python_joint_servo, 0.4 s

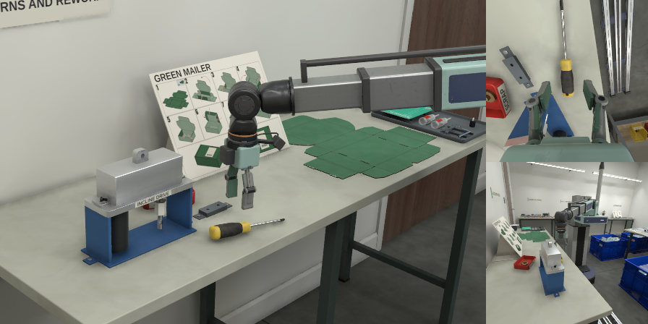R joints 46 82 126 126 0 -82 -30, 535 -511 870, 0 0 -100, 28 96 0, 56. Torso joints 704. Camera 1678 520 1581, -69 -62 -38, -68 73 5
arm.servo_j([0.811, 1.436, 0.126, 0.126, -0.001, -1.438, -0.527])
arm.gripper.move(0.056)
torso.move(0.704)

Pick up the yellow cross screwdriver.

arm.servo_j([0.804, 1.416, 0.132, 0.132, -0.001, -1.419, -0.528])
